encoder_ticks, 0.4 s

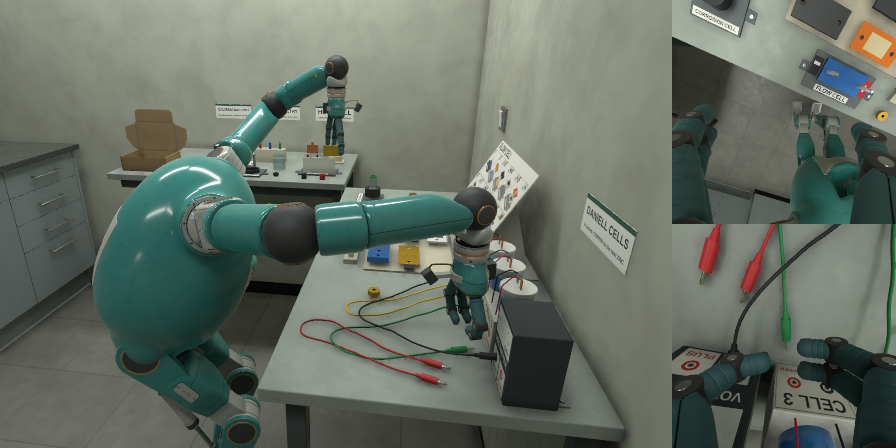R joints 124 100 -96 81 -75 88 102, 509 -519 54, 5 0 -100, 9 100 0, 22, tips 0 -20 129, 12 19 130, -12 19 131. L joints 145 81 -78 97 -58 113 -35, 438 249 242, -1 0 -100, 0 -100 0, 126, tips 0 75 145, 12 -74 147, -12 -74 147. Torso joints 380. Base. Camera 123 -1148 535, 21 91 -37, 98 -22 0
3464,3186,959,2973,1200,3053,3209,22,0,-20,129,12,19,130,-12,19,131,3699,2966,1162,3156,1390,3339,1652,126,0,75,145,12,-74,147,-12,-74,147,380,0,0,2048

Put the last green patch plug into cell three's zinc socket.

3450,3197,956,2997,1200,3034,3219,22,0,-21,130,12,19,130,-12,18,130,3699,2966,1162,3156,1390,3339,1652,126,0,75,145,12,-74,147,-12,-74,147,380,0,0,2048
